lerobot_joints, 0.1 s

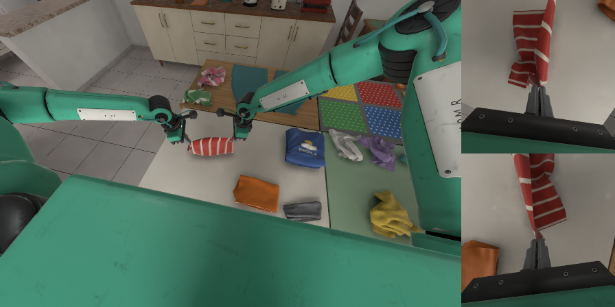R joints 107 -1 -135 92 -65 34 150, 545 87 939, 2 22 -97, 97 25 8, 2. L joints 91 65 -116 120 -103 56 162, 486 292 938, 12 -18 -98, -97 -25 -7, 2. Torso joints 725. Base. Head 12 58. Camera 123 17 1501, 51 11 -85, 21 -98 0
{"right_j1.pos": 107.4, "right_j2.pos": -1.4, "right_j3.pos": -134.5, "right_j4.pos": 91.6, "right_j5.pos": -65.1, "right_j6.pos": 33.9, "right_j7.pos": 150.1, "right_grip.pos": 2, "left_j1.pos": 91.4, "left_j2.pos": 65.1, "left_j3.pos": -115.6, "left_j4.pos": 120.3, "left_j5.pos": -103.0, "left_j6.pos": 56.5, "left_j7.pos": 161.8, "left_grip.pos": 1, "t1.pos": 725.2, "forward.pos": 0.0, "left.pos": 0.0, "turn_left.pos": 0.0, "pan.pos": 11.9, "tilt.pos": 58.0}

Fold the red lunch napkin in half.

{"right_j1.pos": 107.3, "right_j2.pos": -1.5, "right_j3.pos": -134.7, "right_j4.pos": 91.8, "right_j5.pos": -65.3, "right_j6.pos": 33.6, "right_j7.pos": 150.3, "right_grip.pos": 0, "left_j1.pos": 91.1, "left_j2.pos": 65.0, "left_j3.pos": -115.6, "left_j4.pos": 120.1, "left_j5.pos": -102.7, "left_j6.pos": 56.4, "left_j7.pos": 161.6, "left_grip.pos": 0, "t1.pos": 725.3, "forward.pos": -0.1, "left.pos": 0.0, "turn_left.pos": 0.0, "pan.pos": 11.9, "tilt.pos": 58.0}
